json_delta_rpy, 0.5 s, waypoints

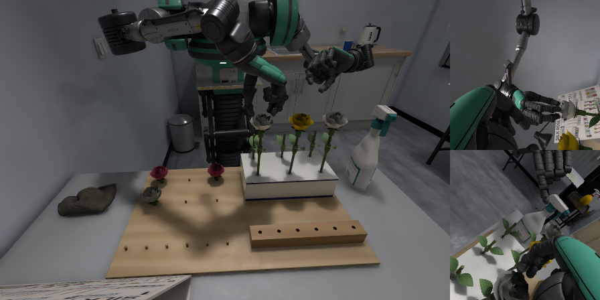R 486 34 1072, 0 0 -100, -21 98 0, 39, tips 15 19 124, 24 71 125, 6 74 126, -10 41 62, -22 39 56. L 417 197 1107, 73 -52 -45, 25 81 -53, 10, tips 15 -29 124, 15 -65 125, 6 -43 74, -10 -40 66, -22 -39 59. Base. Camera 961 -97 1272, -84 6 -54, 9 100 -3

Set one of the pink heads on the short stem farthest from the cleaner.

{"right": {"position": {"x": -18.8, "y": -82.8, "z": 11.6}, "rotation": {"roll": 0.0, "pitch": -1.7, "yaw": -2.5}, "grip": 0.71, "thumb": {"thumb_x": 0.0, "thumb_y": -13.7, "thumb_z": 0.0}, "index": {"index_x": 0.0, "index_y": 16.5, "index_z": 0.0}, "middle": {"middle_x": 0.0, "middle_y": 14.4, "middle_z": 0.0}, "ring": {"ring_x": 0.0, "ring_y": -1.0, "ring_z": 3.4}, "little": {"little_x": 0.0, "little_y": 0.0, "little_z": 2.0}}, "left": {"position": {"x": -0.7, "y": -0.1, "z": 0.3}, "grip": 0.10, "thumb": {"thumb_x": 0.0, "thumb_y": -0.1, "thumb_z": 0.0}, "index": {"index_x": -0.4, "index_y": -0.2, "index_z": -0.1}, "middle": {"middle_x": -0.1, "middle_y": -0.1, "middle_z": 0.2}, "ring": {"ring_x": 0.0, "ring_y": 0.0, "ring_z": 0.1}, "little": {"little_x": 0.6, "little_y": -0.3, "little_z": -0.9}}}
